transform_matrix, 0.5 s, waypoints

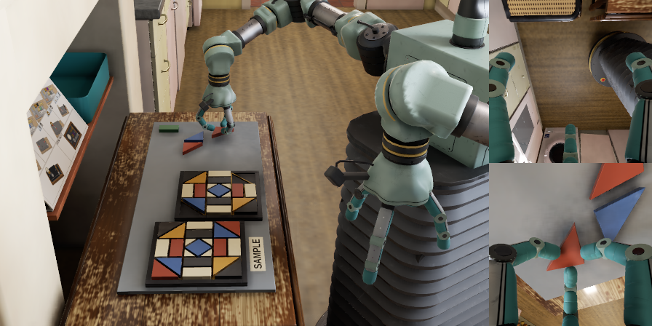R 274 -593 785, 0 1 -100, 6 -100 -1, 28, tips 0 -22 132, 19 11 132, -19 11 133. L 466 274 1053, 0 0 -100, 0 -100 0, 142, tips 0 82 147, 71 -41 147, -71 -41 147. Base. Camera 1002 745 1600, -44 -73 -52, -86 51 1
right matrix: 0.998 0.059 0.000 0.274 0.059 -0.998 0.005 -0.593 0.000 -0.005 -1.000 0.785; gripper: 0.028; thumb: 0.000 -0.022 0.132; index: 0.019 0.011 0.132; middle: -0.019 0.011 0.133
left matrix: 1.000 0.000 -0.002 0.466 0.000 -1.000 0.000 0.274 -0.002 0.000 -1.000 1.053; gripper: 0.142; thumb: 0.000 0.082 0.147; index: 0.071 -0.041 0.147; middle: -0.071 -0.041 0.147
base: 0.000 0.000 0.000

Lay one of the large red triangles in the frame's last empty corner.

right matrix: 0.860 -0.510 0.002 0.294 -0.510 -0.860 0.004 -0.488 -0.001 -0.004 -1.000 0.808; gripper: 0.013; thumb: 0.000 -0.018 0.130; index: 0.015 0.007 0.130; middle: -0.015 0.007 0.131
left matrix: 1.000 0.000 -0.001 0.466 0.000 -1.000 -0.001 0.274 -0.001 0.001 -1.000 1.052
